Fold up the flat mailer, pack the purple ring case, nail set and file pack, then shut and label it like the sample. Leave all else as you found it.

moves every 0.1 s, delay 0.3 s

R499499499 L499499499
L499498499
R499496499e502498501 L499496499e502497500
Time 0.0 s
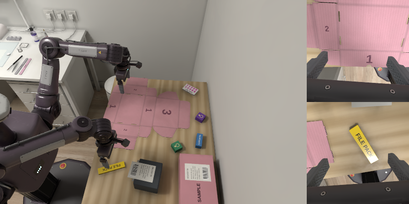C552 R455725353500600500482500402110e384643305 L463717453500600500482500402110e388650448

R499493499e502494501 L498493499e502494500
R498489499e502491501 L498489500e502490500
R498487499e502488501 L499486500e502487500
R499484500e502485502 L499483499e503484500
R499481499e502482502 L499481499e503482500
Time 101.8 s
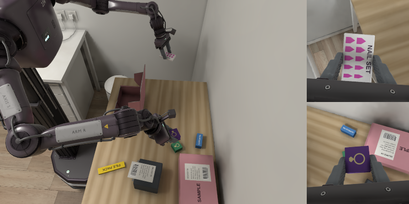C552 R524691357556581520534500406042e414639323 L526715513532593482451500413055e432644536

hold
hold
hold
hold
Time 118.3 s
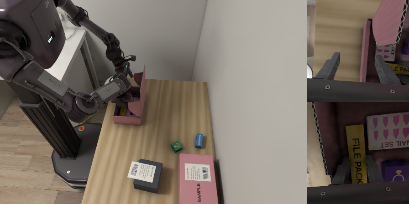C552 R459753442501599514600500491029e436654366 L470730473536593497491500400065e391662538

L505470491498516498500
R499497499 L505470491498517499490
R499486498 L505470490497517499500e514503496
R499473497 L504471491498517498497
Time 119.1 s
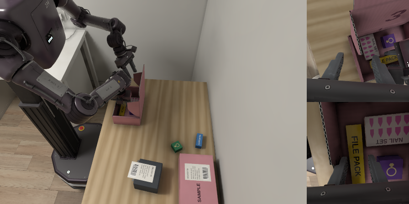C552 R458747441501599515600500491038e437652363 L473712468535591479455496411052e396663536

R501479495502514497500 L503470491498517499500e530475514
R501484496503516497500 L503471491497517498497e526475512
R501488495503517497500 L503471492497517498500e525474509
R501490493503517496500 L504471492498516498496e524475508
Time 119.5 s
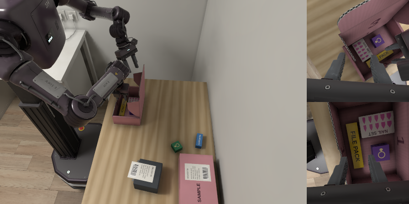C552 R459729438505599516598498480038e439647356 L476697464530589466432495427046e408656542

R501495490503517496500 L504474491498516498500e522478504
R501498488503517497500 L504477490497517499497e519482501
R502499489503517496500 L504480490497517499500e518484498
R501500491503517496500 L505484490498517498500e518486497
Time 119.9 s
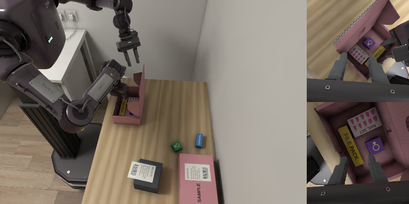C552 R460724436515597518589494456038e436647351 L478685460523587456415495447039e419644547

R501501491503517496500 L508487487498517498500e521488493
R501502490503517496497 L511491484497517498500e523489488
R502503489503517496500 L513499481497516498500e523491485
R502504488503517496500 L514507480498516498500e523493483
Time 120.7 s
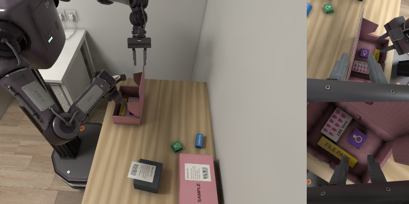C552 R462726427534593513553492416035e426650341 L487678448500583444400498497036e437632541

R501505487503517496500
R501505487503517496500
R501505487503516496500
R501505486503516496500
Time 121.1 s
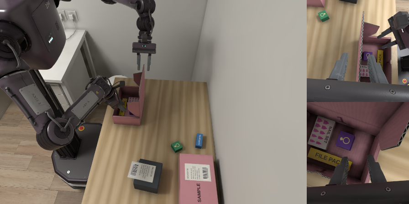C552 R463728422541591508532494405035e422651337 L490681444495582443400500509036e443629537

R502505486503517496500
R501505488503516497500 L499500499
R499503492502510498500
hold
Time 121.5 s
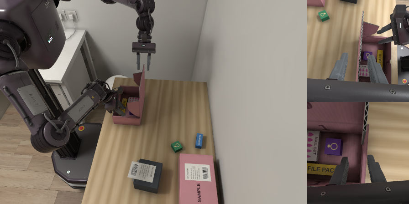C552 R464730415548587500503498400035e419650334 L490681444495582443400500509036e443629537

R499499500
hold
hold
hold
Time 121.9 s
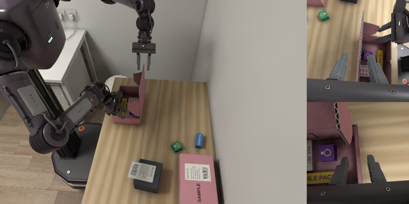C552 R464731412550586496491500400035e418650334 L490681444495582443400500508036e443629537

L498499500
hold
hold
L499499499
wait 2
R502514500e509499507 L496512491500500500493e504499495
R506529500500500500495e514500513 L494526482500501500485e506503490
R510534499e512504515 L494530479e506509486
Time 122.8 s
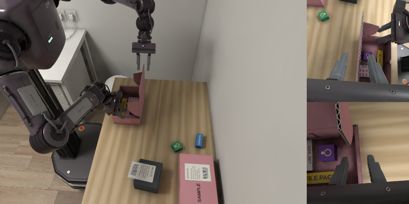C552 R464731412550586496491500400035e419650334 L490681444495582443400500508036e443629537

R510533499500500500483e509506515 L494527481500500500475
R507526499 L495516488
R504519499500500500480 L497504496500500500482
R501511500 L498500501
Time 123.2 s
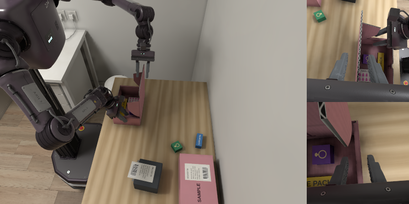C552 R466740413550586495491500400035e423651338 L489688439494582443400500509036e444631533

R499506500500500500497 L499500501500500499500
R499507499 L498500501499500493500
R498510499 L496500501498500486500
R498513498500500500496 L495501501498500482500
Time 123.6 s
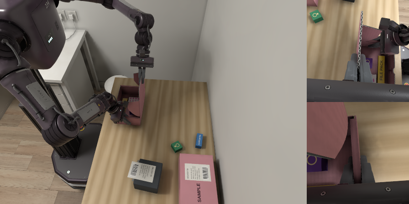C552 R470750412550586495491500400010e425652342 L487694435494582443400499509003e445633531

R498516497 L496501501498500482500
L497501501498500482500
L498501500498500481500
L499502500498499481500
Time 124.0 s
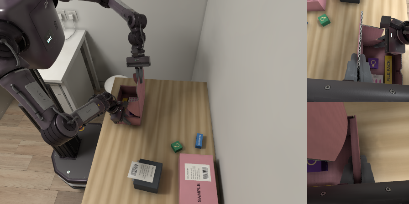C552 R470750412551586495490500400010e424653342 L485694435508581442402517509003e439634537

L498502500498499482500
L498502500498500482500
L498502500498500481500
L498502500498500481500
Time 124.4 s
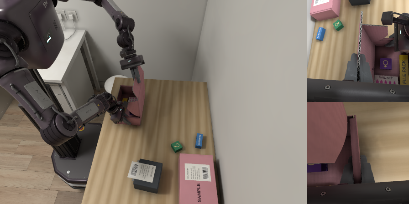C552 R470750412551586495490500400010e425653342 L483695435529574439410543509003e431636544

L498502500498500482500
L499503500498499482500
L499503500498499482500
L500503500498500482500
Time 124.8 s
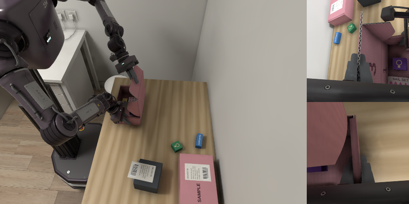C552 R470750412551586495490500400009e425653342 L481696435548562438425566508003e421638549

L500503499498500482500e493512495
L500503500498500482500
L500503500498500482500
L500504500498500482500
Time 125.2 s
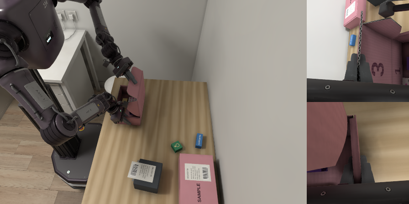C552 R470750412551586495490500400009e425653342 L480697435561548436442581506003e415643550

L500504500498500482500
L499504500498500482500
L499503500498500482500
L500503500498500483500
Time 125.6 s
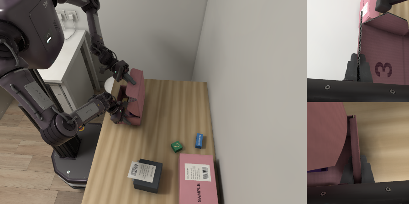C552 R470750412551586495490501400009e425653342 L479698436572525435470595503003e412649546

L500503500498499483500
L500503500498499482500
L501503500498499482500
L501503500498499482500
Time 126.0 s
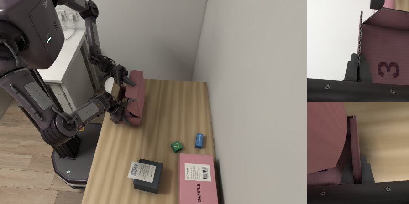C552 R470750412551586496490501400009e425653342 L478700436576503435497600501003e410656540

L500502500498499485510
L500499501499499497507e502502496
L500496502501499511515
L499495503501499517500
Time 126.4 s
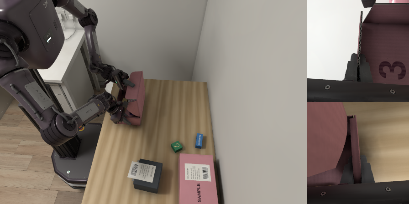C552 R470750412551586495490501400009e425653342 L478702436574484435520598498003e408663532

L497498503501500518513
L497497503502500518500
R498515497500500501511 L498495503502500518518
R498511498 L498494504502500518500
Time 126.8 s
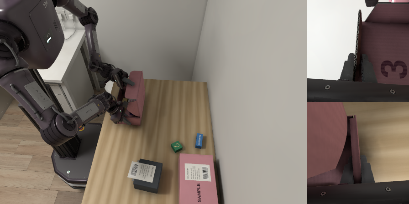C552 R470750412551586495490501400009e425653342 L478701436576488436514599499009e409661535

R498508498500500501521 L498493505502501518504
R498504499 L498492505502501518500
R499498501500500500518 L496491505502500518503
R497492501 L494490505501500517500
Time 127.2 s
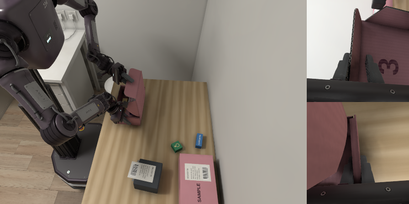C552 R470751412551586495490501400009e424653342 L476699438576511436487599501028e409652545

R493487501500500500500e500495496 L495489506501500517504
R486476501e497493490 L497488506502500518500
R480466500e492493484 L499488505502501518503
R475462498500500502500e484496481 L500489505502501518500
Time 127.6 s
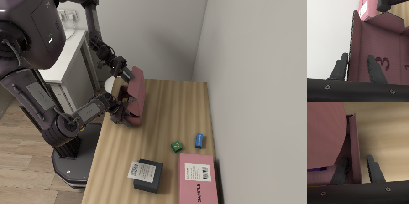C552 R470751412550586495490500400033e424653342 L476696440571530436463593503035e409643552

R475463494500500504500 L500489504502500518504
R486469479500500503500 L501490500501500518500
R498476464500500503500 L503492497501501518504
R505479457501500503500 L506493492500502518500
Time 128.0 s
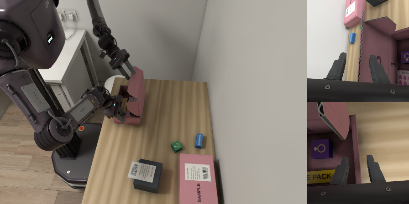C552 R462737412549587496490500400033e420650335 L475690443558552437437577506042e412632557

R506481455500500503500e479480476 L508495488499502519504e529499485
R506481455500500503500e486475478 L508495487499502519500
R506481459500501503500 L507495488500502518504
R503488475 L507494488500501518500
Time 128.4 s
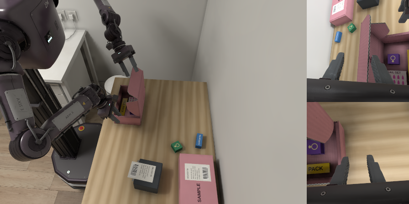C552 R459726402545589496491500400033e407646323 L477686443544564437421561507050e419629556

R500496492 L506493489499501517500
L503496494499501510500
hold
hold
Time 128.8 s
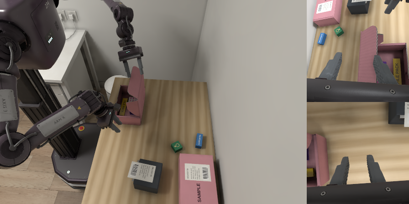C552 R462717383541591496490500400033e402636315 L481683437520573435406533508058e432629548

L498500501500500500500
hold
hold
hold
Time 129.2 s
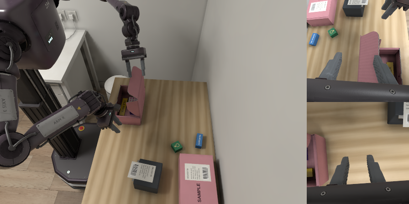C552 R462717383541591496490500400033e401636315 L483682435512574434403524509058e435629545

hold
R500501501
hold
L499499501
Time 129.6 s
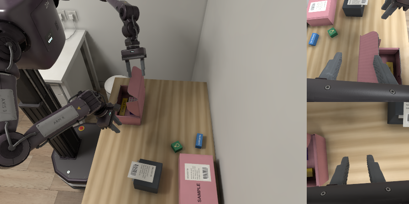C552 R462717383541591496490500400033e402636315 L483682435512574434403524509058e435629545

hold
hold
R503498497496493499500 L501509501
R507497495492487499500 L502518502
R508497494491486498500 L499521502500500501500
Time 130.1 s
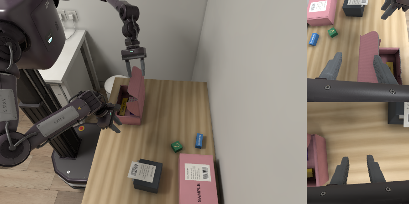C552 R462718383541591496490500400033e402636315 L483682435512574434403524509058e435629545

R508497495491486498500 L495520501
R508496495490486498500 L492521501501500501500
R508497495490486498500 L492522501501500502497
R509497494491486498500 L493522501
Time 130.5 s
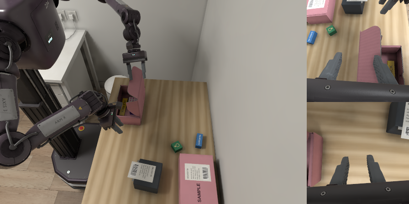C552 R465717381543590494505491401033e403635315 L483689435512574434403523509058e435631544

R508497494491486498500 L493521501500500500493
R508496495490486498500 L490521501
R508497495490486498500 L488519502500500500495
R509497495491486498500 L485516502
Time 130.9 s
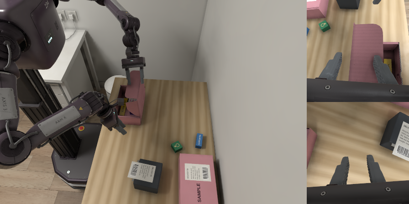C552 R469716379548587491526476406033e404633315 L480698436510575435403521509058e433634543

R509497495491485498500 L482514502500499498497e492502505
R509496495490485498500 L480513502500499494500
R508496495490486498500 L480514503500500491500
R508496495491486498500 L482515503499500488500
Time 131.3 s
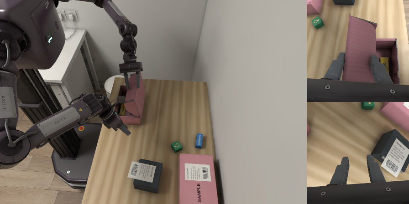C552 R473715376552585489544462419033e404631314 L475706436509575434403520509047e430637544

R508497495491486498500 L484516502499500485500
R509497496491486498500 L484516502499500483496
R509496496490486498500e504493499 L485515502498500482500
R508496495490486498500 L487516502498500482500
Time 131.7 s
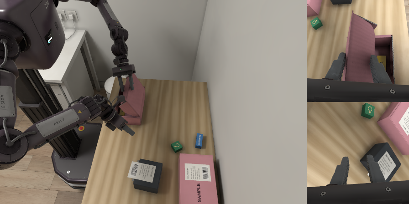C552 R478713374557581489559450437033e405628312 L468711437519572433406533508045e423638548

R509497495491486498500 L488516502499500482500
R506498496493488499500 L490513502499499486500
L495506501499499493500
R500499500499499500500 L498502500500500498500
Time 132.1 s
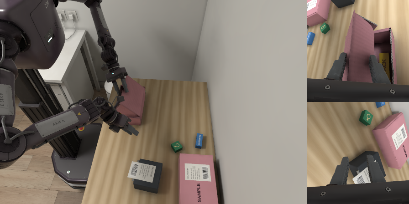C552 R482712372562578490569440459033e405624312 L461718437537563432418556508042e414642551

hold
hold
R501498499497496499500 L496505501499500495500
R504496497493491499500 L493511502499500491500
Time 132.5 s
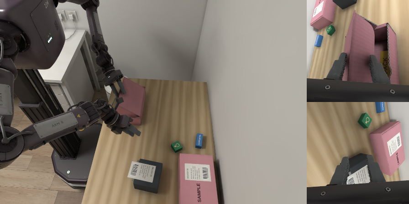C552 R484711371563577492572437471033e405623311 L459722438545557431425566507042e411645550

R506496496491488498500 L491513502
R507496496492487498500 L491512501500500501500
R504498498495492499500 L492509501501500509500
R501499499 L494506501502500515500
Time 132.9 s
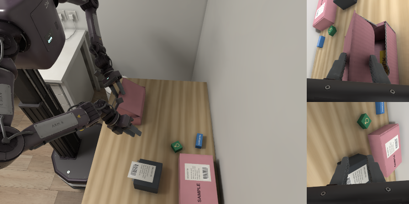C552 R485711370564576492574436479033e405623311 L458724438548554431430571506042e409647549

L495504501502500517500
L495504501502500518512
L493507501502500518500
L490512501502500517521
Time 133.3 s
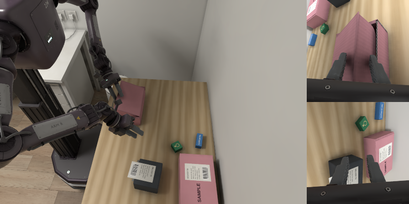C552 R487710369567574494574433493033e404622311 L455728438544558431425565507042e409647549

L490517501501500514500
L492519502501500510500
L494516501501500505500
L497512500
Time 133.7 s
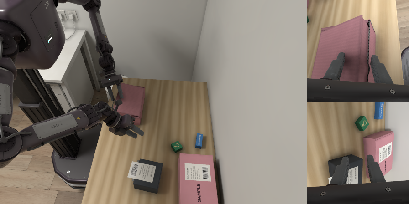C552 R487710369567574494574433493033e404622310 L452732438525570433409540508055e413646548

L498506500
L498502501
L498495502501500503500
L499486503501500504492
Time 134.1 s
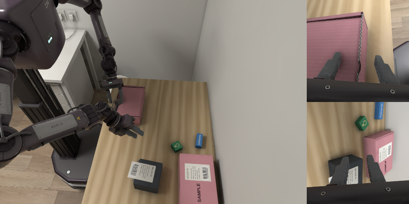C552 R487710369567574494574433493033e404622310 L450738438519572434406532508062e414648546

L505477507500500505500
R499499501 L509474515500500507483e509480510
L513473523501501509500
L514474527501501510500
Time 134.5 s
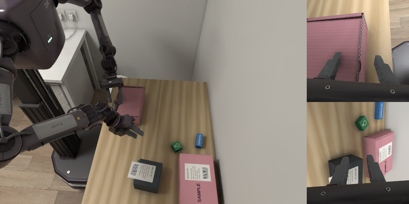C552 R487710369567574494574433493033e404622310 L450737439517573434405529508062e415647547

L509484518501500507500
L502494506
hold
hold
